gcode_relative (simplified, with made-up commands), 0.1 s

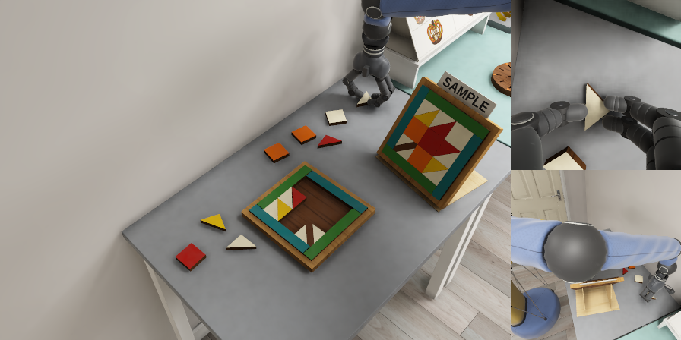R 889 -585 11, 1 0 -100, -97 -26 -1, 21, tips 0 -23 159, 15 20 160, -15 20 160. Base. Camera 203 460 1045, 52 -43 -74, -68 -73 -6

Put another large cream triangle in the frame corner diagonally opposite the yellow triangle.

G91 G1 X0.0 Y0.6 Z4.8 A0.0 B0.0 C0.3 S6.1
